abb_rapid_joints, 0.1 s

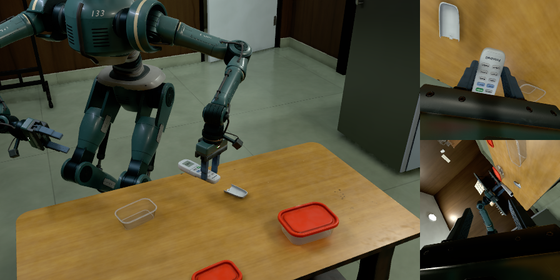R joints 81 22 -128 85 41 39 -35, 424 76 728, -7 98 -18, -39 -19 -90, 68. L joints -47 66 28 100 74 -69 -108, 275 527 627, 7 -8 -99, 96 -26 9, 44. Torso joints 247. Base. Camera 1299 964 1385, -80 -34 -50, -38 92 -2
T_ROB_R: MoveAbsJ [81.2,21.6,-128.0,84.9,40.8,38.5,-35.3], vmax, fine, tool0;
T_ROB_R: g_MoveTo 68.3;
T_ROB_L: MoveAbsJ [-46.9,65.9,28.2,100.3,74.1,-69.0,-108.2], vmax, fine, tool0;
T_ROB_L: g_MoveTo 44.2;
Set_torso [247.1];
Set_base [0.0,0.0,0.0];

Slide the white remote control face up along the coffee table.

T_ROB_L: MoveAbsJ [-46.2,68.3,24.0,96.9,71.8,-68.8,-107.3], vmax, fine, tool0;
T_ROB_L: g_MoveTo 33.5;
